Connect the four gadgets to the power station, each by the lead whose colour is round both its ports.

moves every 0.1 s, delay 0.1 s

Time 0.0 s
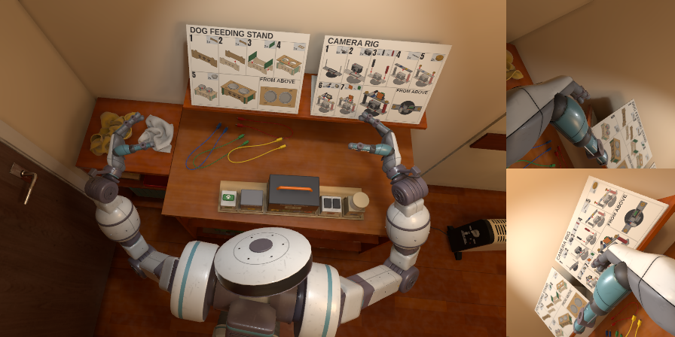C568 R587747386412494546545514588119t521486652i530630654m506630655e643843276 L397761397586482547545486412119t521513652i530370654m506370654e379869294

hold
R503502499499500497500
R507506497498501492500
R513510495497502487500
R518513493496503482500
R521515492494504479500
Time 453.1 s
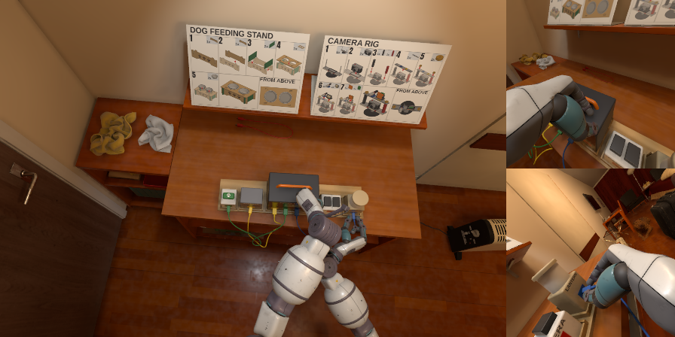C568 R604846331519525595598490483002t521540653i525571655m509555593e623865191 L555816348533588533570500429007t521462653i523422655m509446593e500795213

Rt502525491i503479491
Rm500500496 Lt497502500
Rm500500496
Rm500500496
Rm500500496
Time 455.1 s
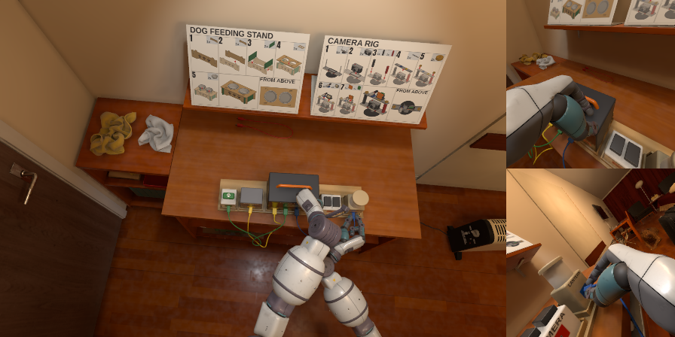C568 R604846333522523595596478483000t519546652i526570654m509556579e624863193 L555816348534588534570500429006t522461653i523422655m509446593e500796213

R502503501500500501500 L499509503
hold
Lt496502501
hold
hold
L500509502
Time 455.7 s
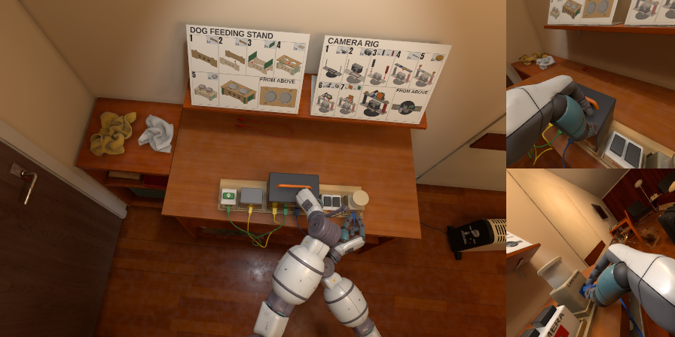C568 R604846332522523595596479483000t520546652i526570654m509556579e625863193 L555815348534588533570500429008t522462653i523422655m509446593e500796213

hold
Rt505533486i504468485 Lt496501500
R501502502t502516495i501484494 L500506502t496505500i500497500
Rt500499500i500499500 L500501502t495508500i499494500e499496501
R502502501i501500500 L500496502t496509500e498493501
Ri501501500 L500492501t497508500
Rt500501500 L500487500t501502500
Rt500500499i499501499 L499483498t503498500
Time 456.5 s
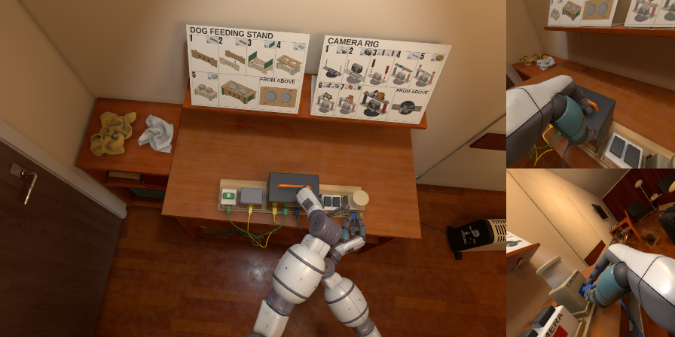C568 R604847332522523595596478483001t519543653i526572655m509556579e625864192 L555813349533588533571500429019t518471653i523417655m509446593e500793213

R500499497t500495499i499506499m500500501 L496478496t503497500
R499496491t502490500i498511500m500499507 L492474492t502497500
R499493486t502489501i498511501m500498509 L487477484500501500500
R499490485t501494501i498506501m500499509 L479487474501501501500t501499500
R499485483t501499500m499500507 L473499468501502501500e453516486
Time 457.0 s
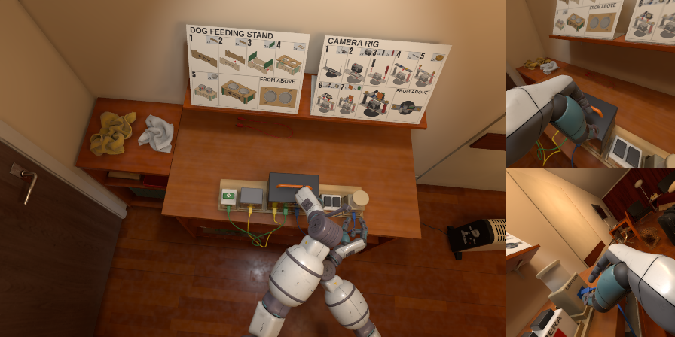C568 R604845329522523595596479483015t521532653i524583655m509554587e626865191 L551802344533588534570501429016t521467653i523417655m509446593e496790213

R499475480500500500500 L471505466501502500500
R504466477497496501500t500501500e517503493 L471507466501502500500
R512462475493491502500m500501501e529503490 L473507466501502501500
R520463477490486502500e539502489 L473506466501502501500
R524466480488483501500m500500501e543500490 L473507465501502501500
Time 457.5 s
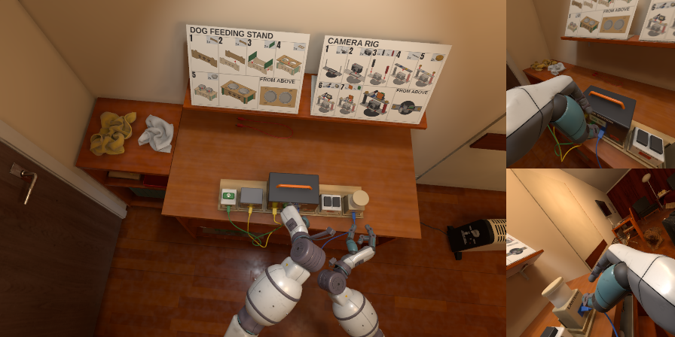C568 R607828317510532594598480496016t521533653i523584655m508554592e637868185 L536804326532588536568505427016t521467653i523417655m509446593e469801203

R525470482487481500500e545496492 L472508466501502501500
R524470483487481499500e545491496 L472508466
R524470484487481498500e545486499 L472507466500502501500
R524470484487481497500e545482502 L472507466501502501500
R524470484487481496500e545478503 L472507466501502501500
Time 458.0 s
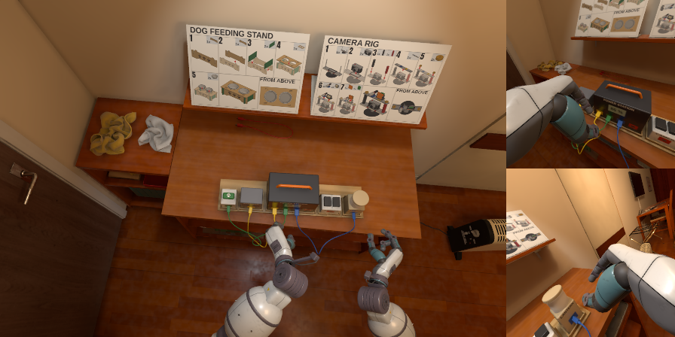C568 R617816309484550585594481529016t521533653i523584655m508554593e655865183 L523807311532587537566508425016t521467653i523417655m509446593e453807193

R523471484487480495500e544474504 L472507466501502500500
R523470485487480494500e543470505 L472506466501502500500
R523470485487480494500e542468506 L472507466501502501500
R523470485488481493500e540466507 L473508466501502501500
R523471485489481492500e537465506 L473507466501502501500
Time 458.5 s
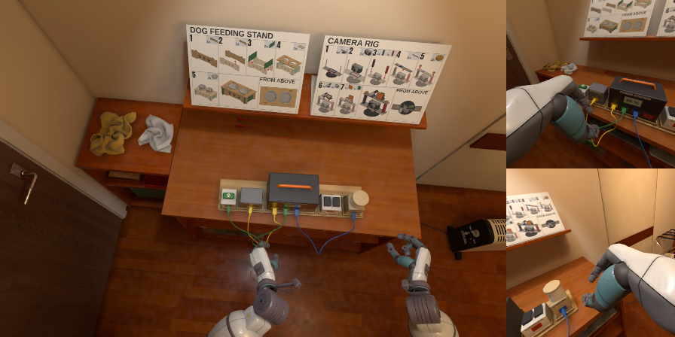C568 R627802299464569563577483562016t521533653i523584655m508554593e677851185 L509810294532586539564511424016t521467653i523417655m509446593e436811177

R522470486490481491500e534463506 L473507467
R522470486490480490500 L474506468501502500500
R521473488491483491500 L478506473
R517478491493486493500 L482504479500501501500
R511487495496491496500 L489502487500501501500
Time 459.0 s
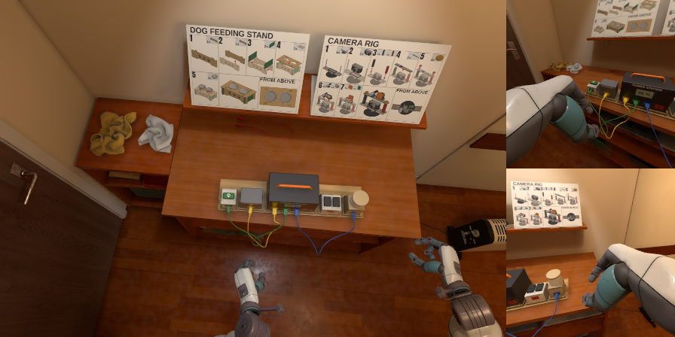C568 R638788291461584538550485585016t521533653i523584655m508554593e694834187 L496813278532586541562514422016t521467653i523417655m509446593e421813158

R506495499498496498500
L499501499
R500500501500500500500
hold
hold
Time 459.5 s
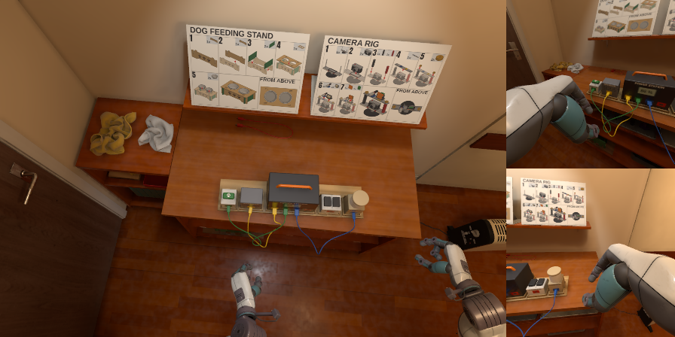C568 R640785290461586534545486588016t521533653i523584655m508554593e696829188 L494814276532586540561514422016t521467653i523417655m509446593e419812154

B501502500
B502504499
B504506497
B506508496
B507511495
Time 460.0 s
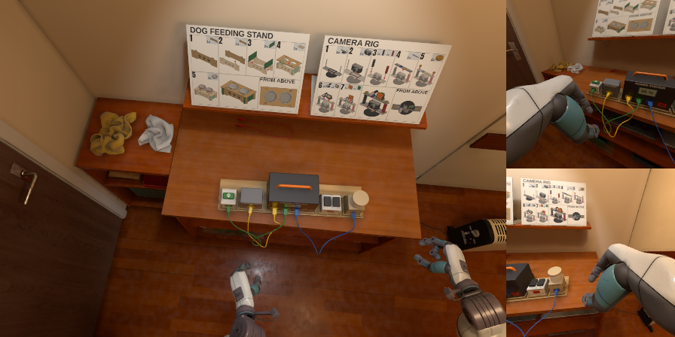C568 R639785290461586534545486588016t521533653i523584655m508554593e695829188 L493813277532586540560514422016t521467653i523417655m509446593e417812155

B509513495
B510516494
B512518493
B513520491
B514522490
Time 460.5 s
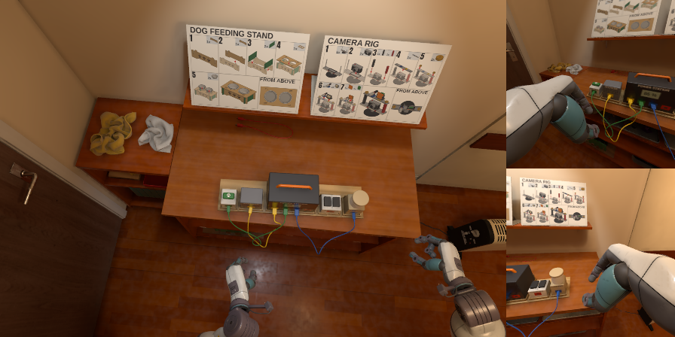C568 R635785293462586535547486587016t521533653i523584655m508554593e690829189 L489813282533586539559514420016t521467653i523417655m509446593e411812161

B516524490
L500500500 B517526489
B519528488
B520530487
B521532487
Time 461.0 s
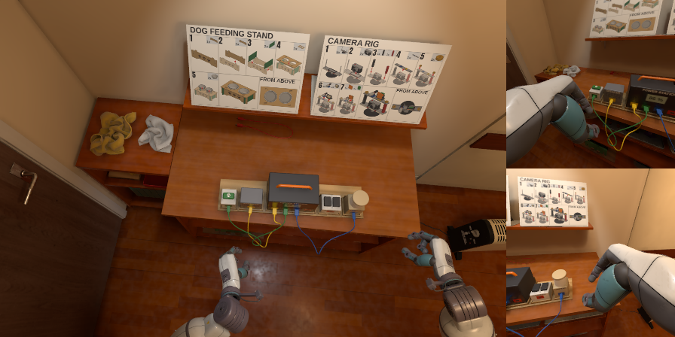C568 R629785296463586536551486585016t521533653i523584655m508554593e680829190 L483813292534586538556514418016t521467653i523417655m509446593e401812173

B521533486
B523535485
B524536484
B525537484
B525538484
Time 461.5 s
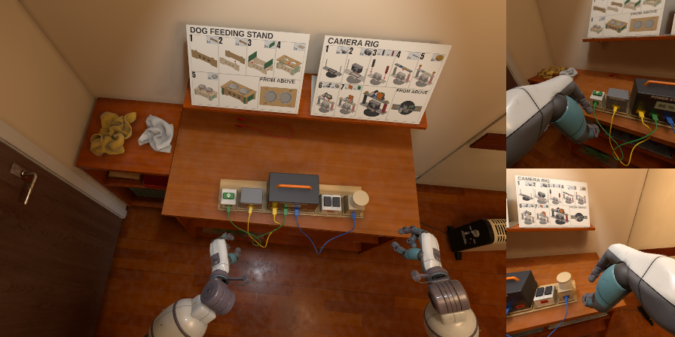C568 R620785302465586538555486582016t521533653i523584655m508554593e664829194 L474814306536586536551514415016t521467653i523417655m509446593e384812194

B526540483
B527541483
B528541482
B528542482
B528542482
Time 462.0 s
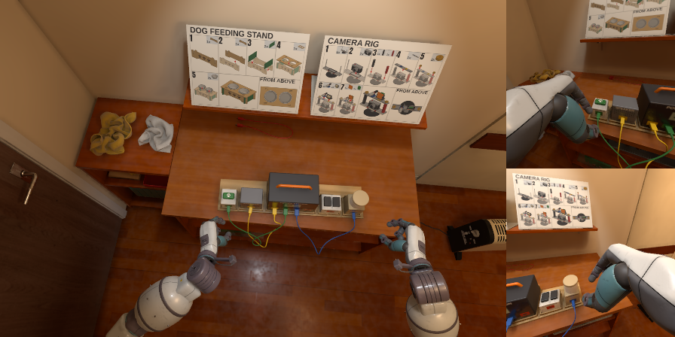C568 R612785308467586540560486579016t521533653i523584655m508554593e651829197 L466813320538586534546514412016t521467653i523417655m509446593e372812211

B528543482
B528543482
B529543482
B529543482
B529543482
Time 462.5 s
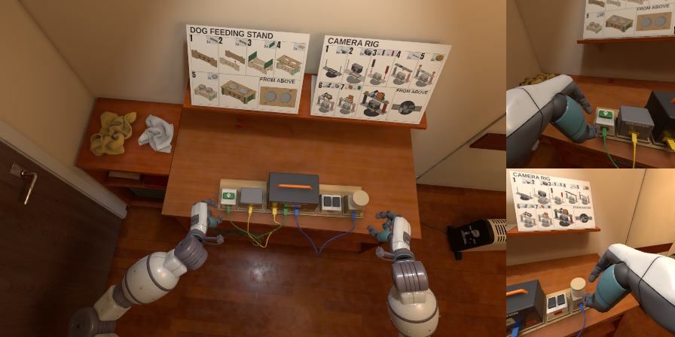C568 R603785316470586542565486575016t521533653i523584655m508554593e635829203 L458813337540586532540514410016t521467653i523417655m509446593e357812234

B528543481
B528542482
B528541482
B527541483
B526540483
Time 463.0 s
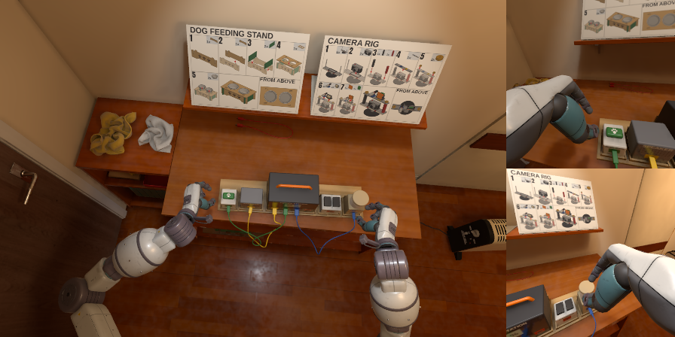C568 R594785324473586544569486571016t521533653i523584655m508554593e619829209 L451813354542586529535514407016t521467653i523417655m509446593e344812259

B526539483
B525538484
B524537484
B523535485
B523534485
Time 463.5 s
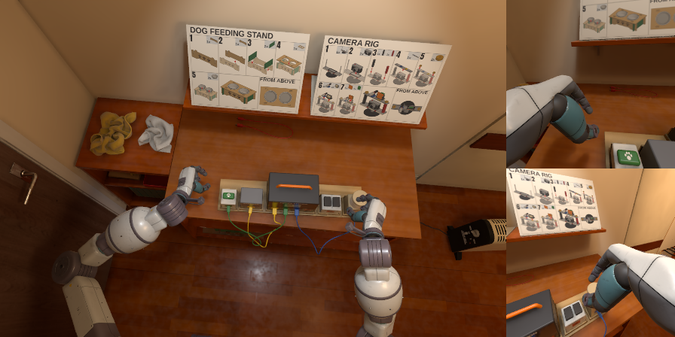C568 R587786332475586545573486567016t521533653i523584655m508554593e605829216 L446814370544586526529514405016t521467653i523417655m509446593e333812281

B522532486
B520531487
B519529488
B518527489
B517525489
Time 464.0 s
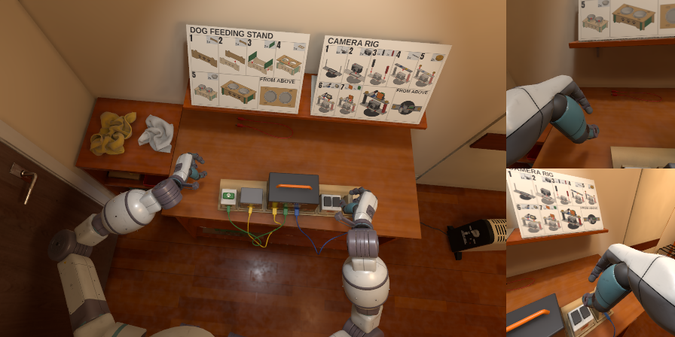C568 R581785339478586547577486563016t521533653i523584655m508554593e592829223 L442813385545586524524514404016t521467653i523417655m509446593e324812304

B515523490
B513521491
B512519492
B511517493
B509514494
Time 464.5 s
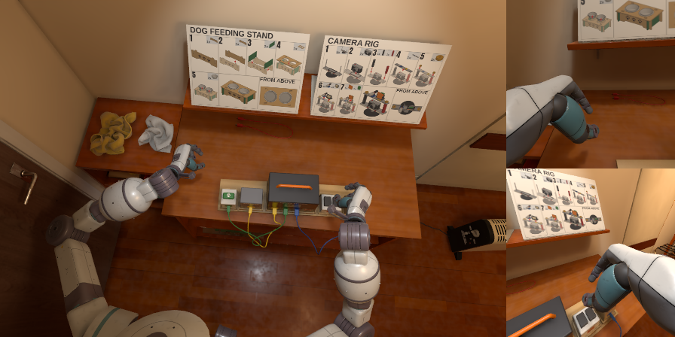C568 R578785344479586547578486560016t521533653i523584655m508554593e586829227 L440813393546586523522514403016t521467653i523417655m509446593e320812314

B508512495
B506509496
B505507497
B503505498
hold
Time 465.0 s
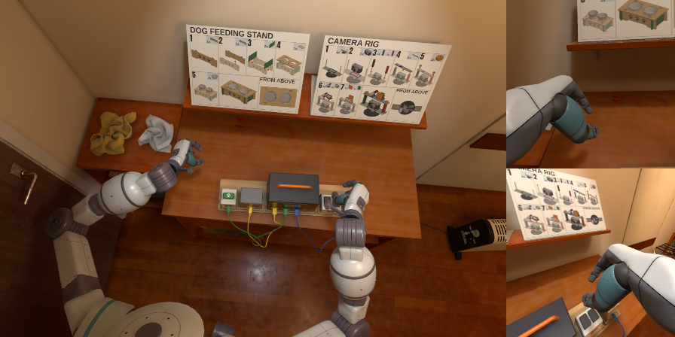C568 R576785346480586547579486559016t521533653i523584655m508554593e582829229 L440814397546586522520514403016t521467653i523417655m509446593e318812321

hold
hold
hold
hold
hold
Rt500499500i499501500 L504506511499502499500t500497500i500503500
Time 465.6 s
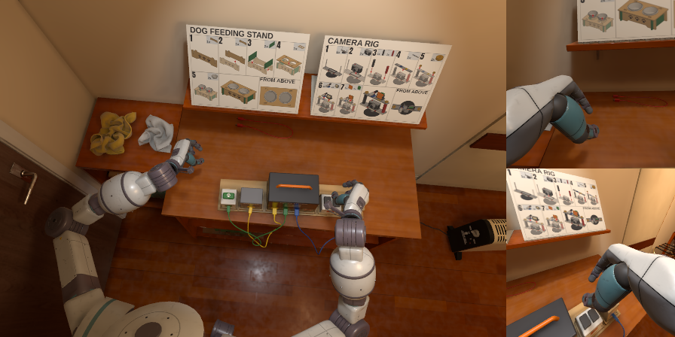C568 R576785346480586547579486559016t521533653i523584655m508554593e582829229 L440813398546586522520514403016t521467653i523417655m509446593e318812322

L510513523499505499500i501506499
L515522534498508498500t501488497i502514496m500500497
L518528541497510497500t500499500i500501500m499500500e516508506
L520533544497512496500i499496501m500500501e520508508
L521534545497512496500m500500502e524507510
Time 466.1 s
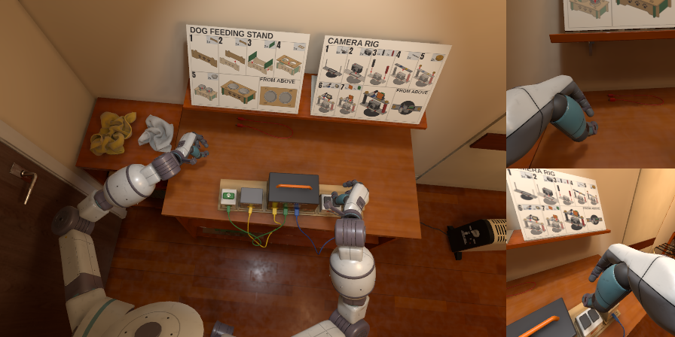C568 R576785346480586547579486559017t521532653i523585655m508554593e582829229 L445821409550585514510510401003t522460652i524426653m509446591e323815324

L522534544497512496500
L521532546497511497500
L521531548497511497500
L520527550497510497500
L519521552498508498500
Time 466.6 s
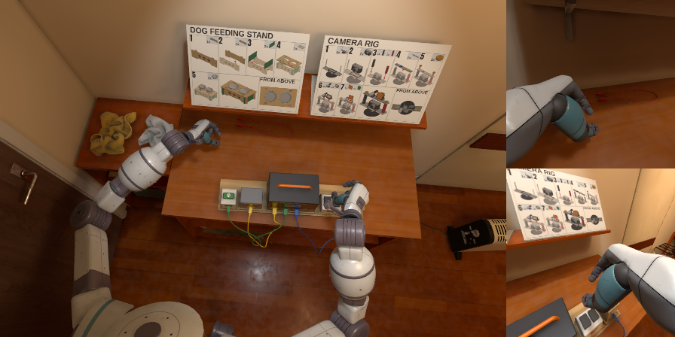C568 R576785346480586547579486559017t521532653i523585655m508554593e582829229 L456837431555583497489503401011t521464653i523420655m509446593e339818330

L518516552499506499500
L516512545499504499500e553486518
L512508536499503499500e544485513
L506504521
L502501508501500500500
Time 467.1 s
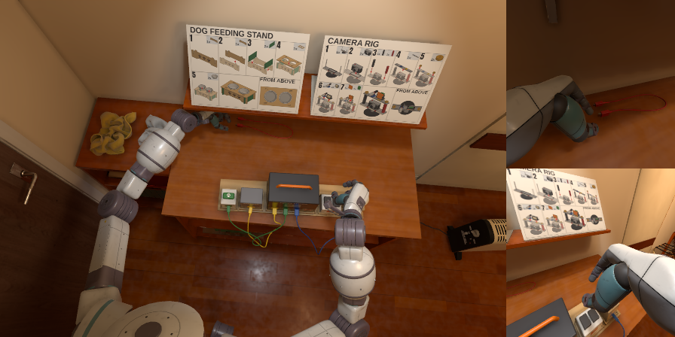C568 R576786346480586547579486559017t521532653i523585655m508554593e582829229 L465845454557581486478499402011t521464653i523420655m509446593e365813339

hold
L499499500
hold
hold
hold
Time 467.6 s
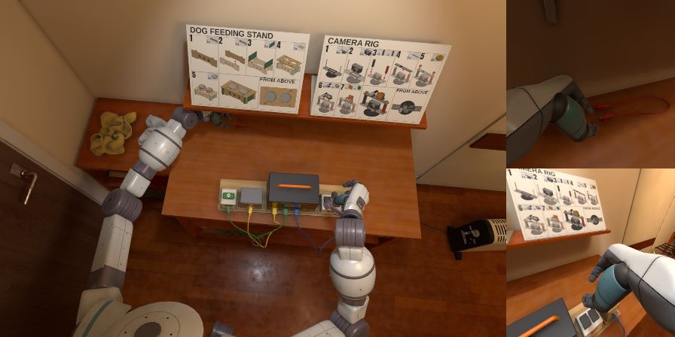C568 R576785346480586547579486559017t521532653i523585655m508554593e582829229 L465846455557581487478500403011t521464653i523420655m509446593e368812340

R500499499 L501500499
hold
R500499499
hold
hold
L512503500500498500500
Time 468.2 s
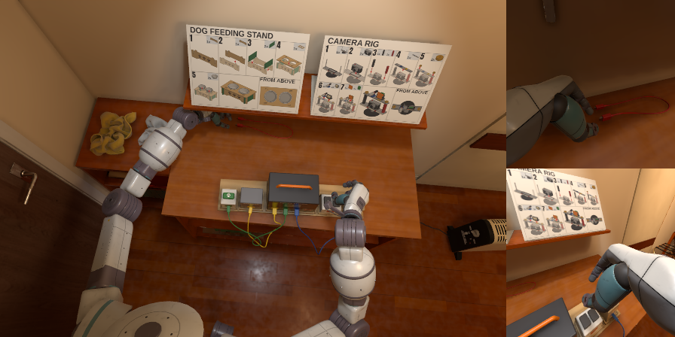C568 R576785346480586547579486559017t521532653i523585655m508554593e582829229 L466846455557581487478500402011t521464653i523420655m509446593e368812340

L523506500500495500500
R501500500 L530511499500495500500
L526514500500495500500
L516516500
L506515500
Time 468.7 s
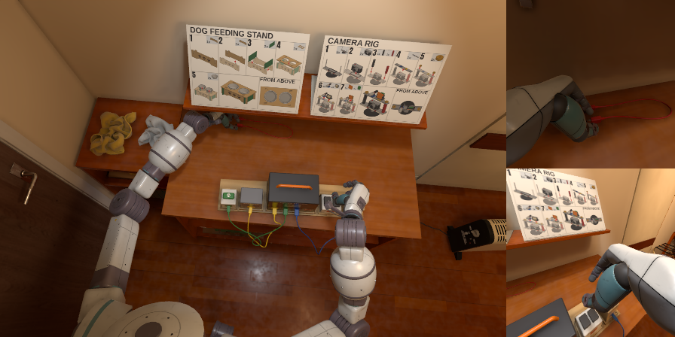C568 R577785346480586547579486559017t521532653i523585655m508554593e582829229 L476850455558581491485500401011t521464653i523420655m509446593e374813340

L499510500
hold
L501506500
Lt497501500
Lt496501500i500499500
R498501502501499500500 L501505500t497497500i500503500
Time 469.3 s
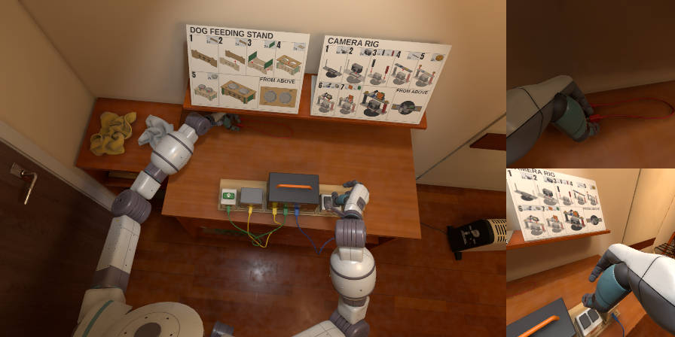C568 R576785345480586548579486559017t521532653i523585655m508554593e582829229 L477852455558581491485500401010t523464653i523420655m509446593e376815339

R495502503502498499500 L502503499t498496500i501505500
R491504504503497498500 L502503499
R488504505504496498500 Lt499495500i501505500
R485504506506494498500 L501503500t498496500i500504500
R483505507507493497500 Lt498495500i500505500
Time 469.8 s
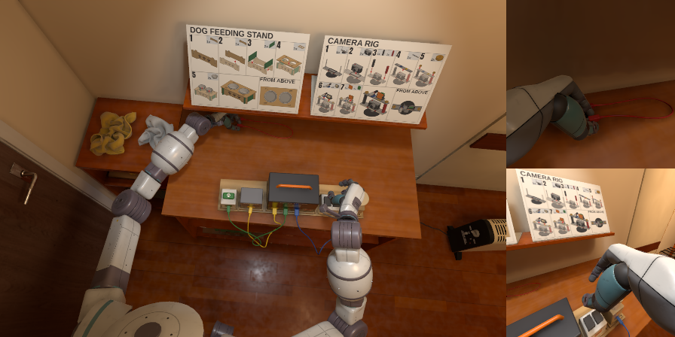C568 R572786347480584551576481562017t521532653i523585655m508554593e581831228 L477852455558581491485500401004t523460654i524426655m509446593e376815339

R481506508508493497500 Lt498494499i500505500
R479507508508492497500 Lt498494499i500503500
R479507509509491497500 Lt499495498i501504498m500500499
R479507509509491497500 Lt500490497i502510496m500500496
R479507509509492498500 L500500500t500484495i503516494
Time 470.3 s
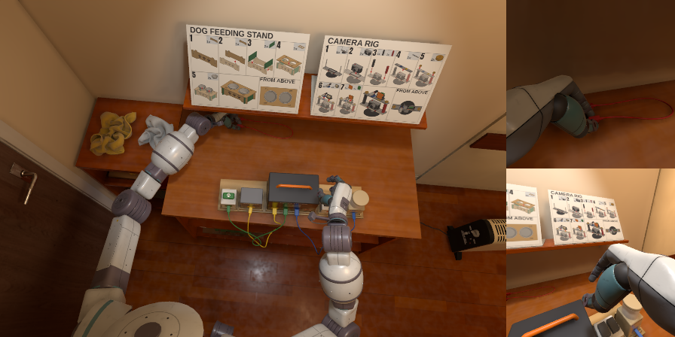C568 R562788351476577559565467569017t521532653i523585655m508554593e576840226 L477852455558581491485500401000t523457653i524429655m509446592e376815339

R479506508509491498500 L500493500m500500496
R479506508509491498500 L501487494t500487496i502513496m500500496
R479506508509491498500 L503484485t500493498i501509497m500500496e482498499
R479506508509491498500 L505486471t500494498i501507497m500500496
R479507508509490499500 L507487458t500493498i501509497m500500496
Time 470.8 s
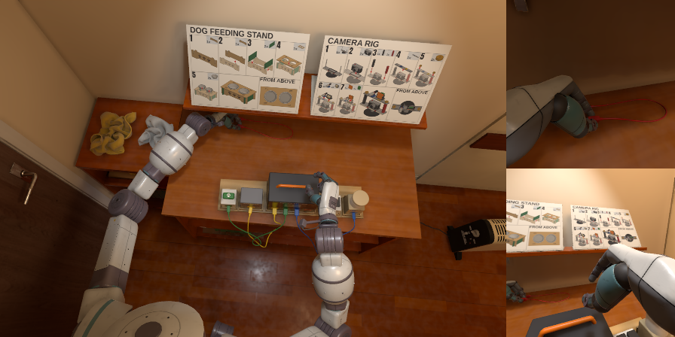C568 R551791356470569566553454571017t521532653i523585655m508554593e570848223 L478848451558581492485500401000t522456653i524429655m509445586e373814339

R479507509510490499500 L509488448t501490497i502511497m500500496
R479507509510490499500 L510487444t501489497i502512496m500500496
R479506509509491499500 L510487443t501487496i502514495e473508491
R480506508509491499500 L511486444498501500500t501485495i502515494m500499498e478504493
R479506508509490499500 L513482446495501501500t502484495i503515494e487499497
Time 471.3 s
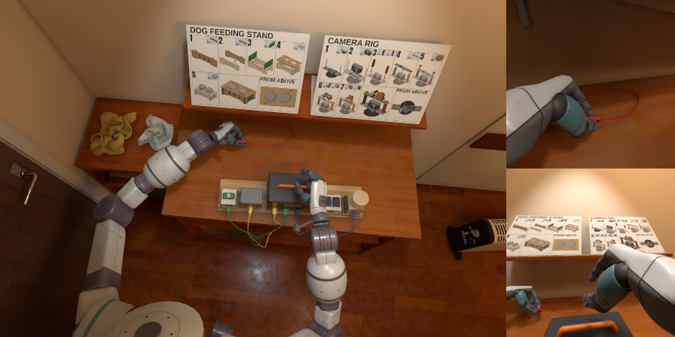C568 R539794361459558571538440571017t521532653i523585655m508554593e564856220 L483840423558581492486500401000t522456653i524430655m509445580e355820335

R479508509509489500500 L516476450491502502500m500499499e498493503
R480507510509489500500 L519469456486503502500t502485495e512484510
R480507509509490500500 L522464463480505503500e522477514
R480506509509490500500 L523460467477505504500
R480507509508490501500 L524459468477505505500
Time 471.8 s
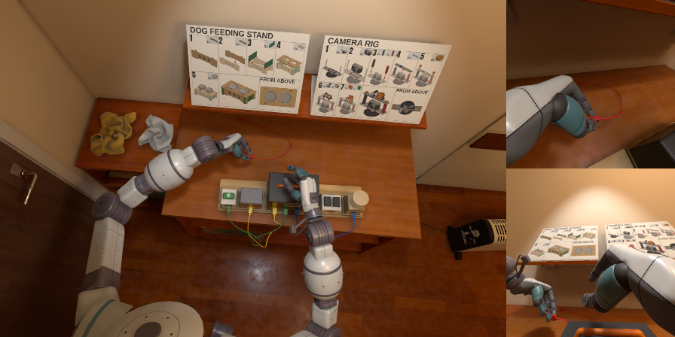C568 R529796365449548571526430567017t521532653i523585655m508554593e563857219 L491827402555579473483479404000t522455653i525430655m509444579e357815337

R483505508507491501500 L524459468477505505500
R485505507507492500500 L524459468477505505500
R487504505506493500500 L522463471479505505500
R490503505505494500500 L519470476483504505500
R493501503503496501500 L512480484488503504500
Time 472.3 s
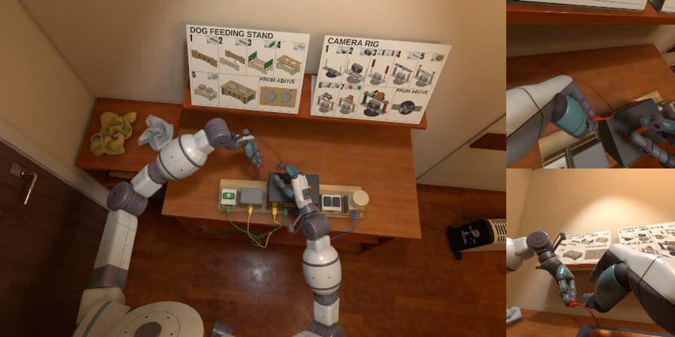C568 R520799369438539568517422561017t521532653i523585655m508554593e566854220 L503807384545566440480442421000t522455653i525430655m509444579e379801344

R496501502 L506489493
L501497499498501500500t502487496i502514495
L500499500t502492498i501510497
Lt501495499i500507498
hold
